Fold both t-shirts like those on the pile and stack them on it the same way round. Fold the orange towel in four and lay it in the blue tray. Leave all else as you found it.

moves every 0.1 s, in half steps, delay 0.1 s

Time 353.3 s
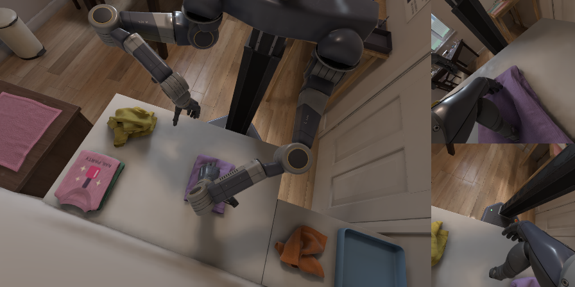C566 R479684360477593470556537574080t515499625i521594626m504594625r487594622l473593608e422615403 L511706298500600500474500403096t515510624i521396624m504396625r487395622l472397603e568639301

L504500507499472501500
L505498509500466503500i500502500
L504498510500464500500i500503501
L504500510500464500500i500500501r499500500
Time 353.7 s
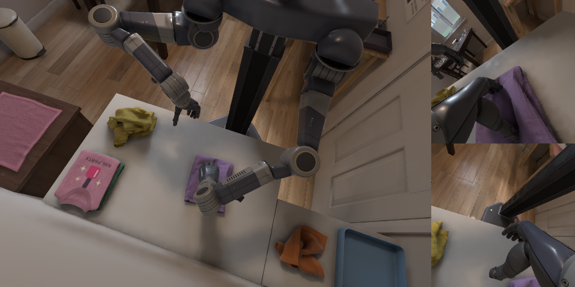C566 R479684360477593470556537574080t515499625i521594626m504594625r487594622l473593608e422616403 L511705300500600500498500400096t515510624i521397625m504396625r489395622l472397603e576641299

L502500509500464500500e541510495
L502500509500464500500i501499500e541508495
L504500510500464500500e541512498
L505500509500466500500
